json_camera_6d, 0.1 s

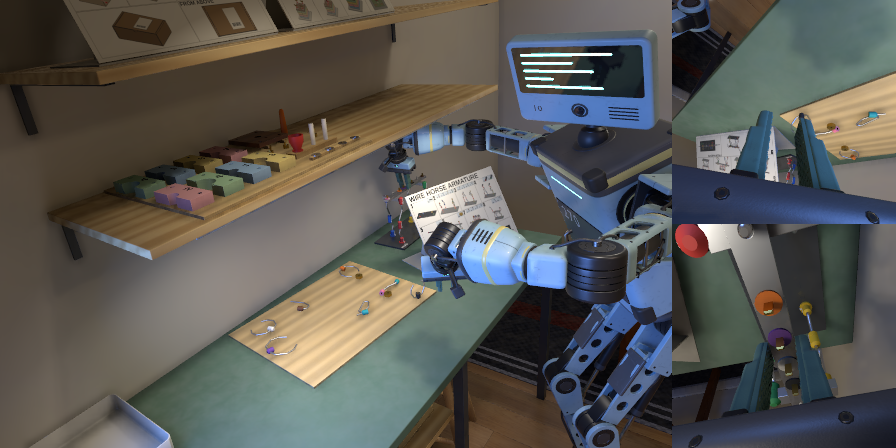R 275 -154 2032, 28 78 56, -78 -16 60, 21. L 278 155 1283, 20 55 82, -98 9 18, 22. Base. Camera 916, -12 -91 -40
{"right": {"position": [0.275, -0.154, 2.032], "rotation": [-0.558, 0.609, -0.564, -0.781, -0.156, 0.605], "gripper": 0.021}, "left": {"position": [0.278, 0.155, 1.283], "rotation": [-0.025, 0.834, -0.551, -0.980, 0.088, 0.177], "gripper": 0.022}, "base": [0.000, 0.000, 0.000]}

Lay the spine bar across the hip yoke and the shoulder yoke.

{"right": {"position": [0.275, -0.154, 2.032], "rotation": [-0.559, 0.609, -0.563, -0.780, -0.156, 0.606], "gripper": 0.038}, "left": {"position": [0.277, 0.155, 1.283], "rotation": [-0.025, 0.834, -0.551, -0.980, 0.087, 0.177], "gripper": 0.022}, "base": [0.000, 0.000, 0.000]}
